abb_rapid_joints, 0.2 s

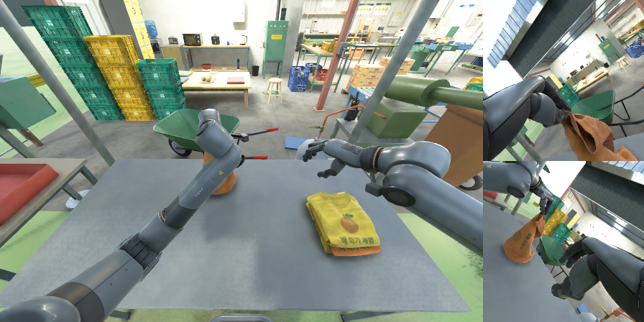R joints -15 76 15 142 70 -39 13, 497 -229 325, 35 24 -91, 74 52 42, 45, tips 16 16 124, 26 77 124, 6 78 124, -15 78 121. L joints 35 14 -31 106 -28 -80 51, 664 102 357, 59 15 -79, -77 -20 -61, 0, tips 13 -44 122, 24 -49 124, 6 -52 127, -13 -48 121. Torso joints 709. Base. Head 0 42. Camera 134 0 671, 74 0 -67, 0 -100 0
T_ROB_R: MoveAbsJ [-14.8,76.5,14.7,141.6,70.3,-38.9,12.8], vmax, fine, tool0;
T_ROB_R: g_MoveTo 45.5;
T_ROB_R: Set_thumb [16.4,15.6,123.8];
T_ROB_R: Set_index [26.3,77.4,124.4];
T_ROB_R: Set_middle [5.6,77.8,124.4];
T_ROB_R: Set_ring [-15.4,78.1,121.3];
T_ROB_L: MoveAbsJ [35.0,13.6,-30.8,105.6,-28.1,-80.5,51.4], vmax, fine, tool0;
T_ROB_L: g_MoveTo 0.0;
T_ROB_L: Set_thumb [13.2,-43.7,122.4];
T_ROB_L: Set_index [23.6,-48.7,124.4];
T_ROB_L: Set_middle [5.6,-52.3,126.9];
T_ROB_L: Set_ring [-12.6,-48.1,121.2];
Set_torso [709.0];
Set_base [0.0,0.0,0.0];
Set_head [-0.1,42.0];

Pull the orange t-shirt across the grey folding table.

T_ROB_R: MoveAbsJ [-14.8,76.5,14.8,141.7,70.3,-39.0,12.9], vmax, fine, tool0;
T_ROB_R: g_MoveTo 45.2;
T_ROB_R: Set_thumb [16.4,15.8,123.8];
T_ROB_R: Set_index [26.0,78.0,124.4];
T_ROB_R: Set_ring [-14.9,78.2,121.2];
T_ROB_L: MoveAbsJ [29.5,14.9,-33.3,110.6,-29.2,-81.5,52.4], vmax, fine, tool0;
T_ROB_L: Set_thumb [22.8,-80.2,100.5];
T_ROB_L: Set_index [21.8,-25.0,111.1];
T_ROB_L: Set_middle [5.6,-35.0,116.9];
T_ROB_L: Set_ring [-12.2,-48.0,121.2];
